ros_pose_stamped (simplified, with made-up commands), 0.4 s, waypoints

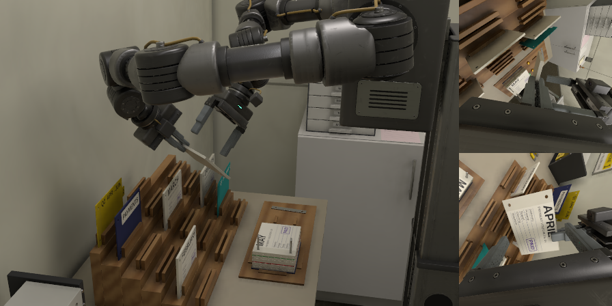R 447 -24 303, 41 54 -74, 45 58 68, 110. L 513 7 297, -44 -54 -72, -47 -54 70, 5. Base. Camera 101 1290 830, 21 -90 -38, -98 -22 0
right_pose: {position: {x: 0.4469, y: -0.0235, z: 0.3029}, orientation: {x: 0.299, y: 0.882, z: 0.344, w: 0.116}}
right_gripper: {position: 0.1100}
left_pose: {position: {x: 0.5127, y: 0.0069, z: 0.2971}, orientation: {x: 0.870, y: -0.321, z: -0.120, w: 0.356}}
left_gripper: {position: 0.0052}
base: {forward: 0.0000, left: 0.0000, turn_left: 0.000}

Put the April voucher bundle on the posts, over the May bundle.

right_pose: {position: {x: 0.4520, y: -0.0158, z: 0.2951}, orientation: {x: 0.296, y: 0.882, z: 0.347, w: 0.120}}
left_pose: {position: {x: 0.5192, y: 0.0085, z: 0.3013}, orientation: {x: 0.871, y: -0.292, z: -0.126, w: 0.375}}
left_gripper: {position: 0.0000}
